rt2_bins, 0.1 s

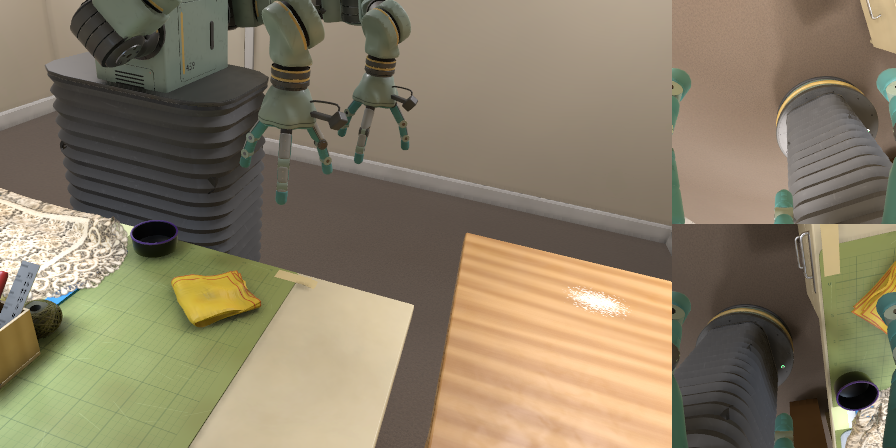R 440 -310 902, 0 0 -100, -66 -75 0, 142, tips 0 -83 147, 71 41 147, -71 41 147. L 521 -34 877, 0 0 -100, 0 -100 0, 142, tips 0 82 147, 71 -41 147, -71 -41 147. Camera 719 -1047 1273, -21 84 -50, 95 30 10

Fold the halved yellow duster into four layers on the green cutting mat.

1 128 128 128 128 128 128 0 128 128 128 128 128 128 128 128 128 128 128 128 128 128 128 0 128 128 128 128 128 128 128 128 128
